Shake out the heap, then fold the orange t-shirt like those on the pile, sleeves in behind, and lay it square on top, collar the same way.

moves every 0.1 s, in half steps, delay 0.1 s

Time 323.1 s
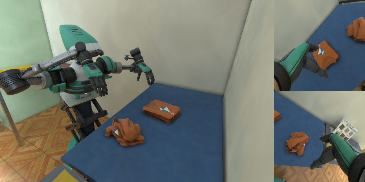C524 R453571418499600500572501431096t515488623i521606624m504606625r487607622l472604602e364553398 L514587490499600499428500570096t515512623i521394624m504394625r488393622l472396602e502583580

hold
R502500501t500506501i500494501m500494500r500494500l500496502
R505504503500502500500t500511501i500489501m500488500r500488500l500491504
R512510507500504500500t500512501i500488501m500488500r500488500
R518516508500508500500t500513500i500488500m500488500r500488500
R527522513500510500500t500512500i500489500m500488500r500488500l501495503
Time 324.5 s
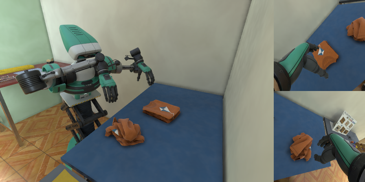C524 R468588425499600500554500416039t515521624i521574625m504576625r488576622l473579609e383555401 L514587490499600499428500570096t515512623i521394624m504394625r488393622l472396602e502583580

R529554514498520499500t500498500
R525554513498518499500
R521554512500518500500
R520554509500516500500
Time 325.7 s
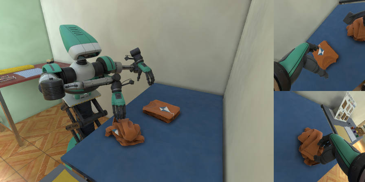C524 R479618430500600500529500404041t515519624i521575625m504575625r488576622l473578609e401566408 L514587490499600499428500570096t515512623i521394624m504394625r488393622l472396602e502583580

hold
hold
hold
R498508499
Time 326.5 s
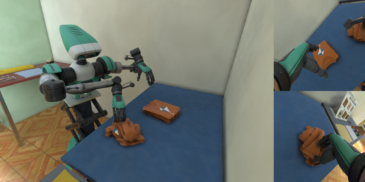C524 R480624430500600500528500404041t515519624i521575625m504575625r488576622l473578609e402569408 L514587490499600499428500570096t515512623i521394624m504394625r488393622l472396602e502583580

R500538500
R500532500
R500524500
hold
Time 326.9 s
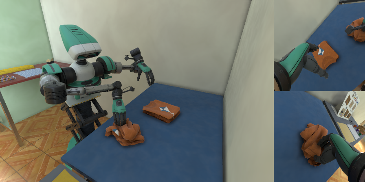C524 R480630430500600500528500404041t515519624i521575625m504575625r488576622l473578609e402571408 L514587490499600499428500570096t515512623i521394624m504394625r488393622l472396602e502583580

hold
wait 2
Rt500502500i500498500m500497500r500497500l500497500
Rt500505500i500495500m500495500r500495500l500495500
Rr500495500l500495500
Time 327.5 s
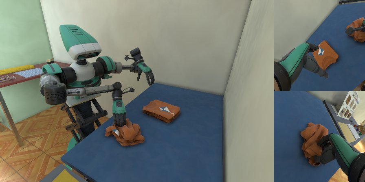C524 R480631430500600500528500404039t515520624i521574625m504574625r488574622l472576609e402572408 L514587490499600499428500570096t515512623i521394624m504394625r488393622l472396602e502583580

Rt500504500i500495500m500495500r500495500l500495500
Rt500504500i500495500m500495500r500495500l500495500
Ri500495500m500495500r500495500l500495500
Rt500504500i500495500m500495500r500495500l500495500
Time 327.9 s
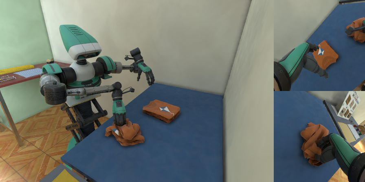C524 R480631430500600500528500404027t515525624i521567625m504567625r488567622l472569609e402572408 L514587490499600499428500570096t515512623i521394624m504394625r488393622l472396602e502583580

Rt500504500i500495500m500495500r500495500l500495500
Rt500504500i500495500m500495500r500495500l500495500
Rt500504500i500495500m500495500r500495500l500495500
Rt500504500i500495500m500495500r500494500l500495500
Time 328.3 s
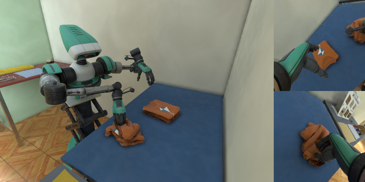C524 R480631430500600500528500404017t515529624i521561625m504561625r488561622l472563609e402572408 L514587490499600499428500570096t515512623i521394624m504394625r488393622l472396602e502583580

Rt500504500i500495500m500495500r500494500l500495500
Rt500505500i500494500m500495500r500494500l500495500
Rt500505500i500494500m500495500r500494500l500495500
Rt500505500i500494500m500494500r500494500l500495500
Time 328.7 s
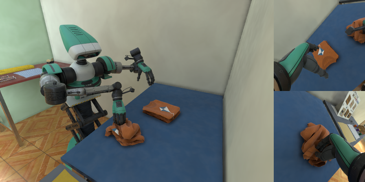C524 R480631430500600500528500404005t515535625i521555626m504555626r488553622l472556609e402572408 L514587490499600499428500570096t515512623i521394624m504394625r488393622l472396602e502583580

Rt500505500i500493499m500494500r500494500l501495500
Rt500506499i500493498m500494499l501495500
Rt500507499m500495499
Rt501511497i499493498m500496498
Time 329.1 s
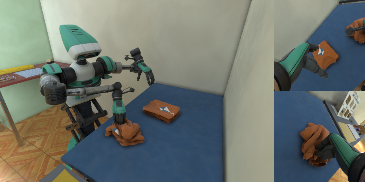C524 R480631430500600500528500404000t515536625i522551626m504550626r488547622l473550609e402572408 L514587490499600499428500570096t515512623i521394624m504394625r488393622l472396602e502583580

Rt503529488i498484493m501492495
Rt506543475i497474487m501487492
Rt507548470i497472485m501486492
hold
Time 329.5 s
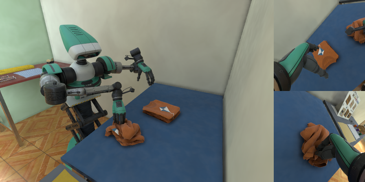C524 R480631430500600500528500404000t515537625i521551626m505549625r488547622l473549609e402572408 L514587490499600499428500570096t515512623i521394624m504394625r488393622l472396602e502583580

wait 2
Rt507548470m501486492
hold
Rm501486492
hold
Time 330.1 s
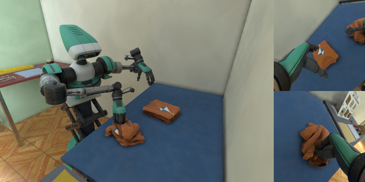C524 R480631430500600500528500404000t516538625i522551626m503548625r488547622l473549609e402572408 L514587490499600499428500570096t515512623i521394624m504394625r488393622l472396602e502583580

Rm502486492
hold
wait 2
R500494500
R500488500
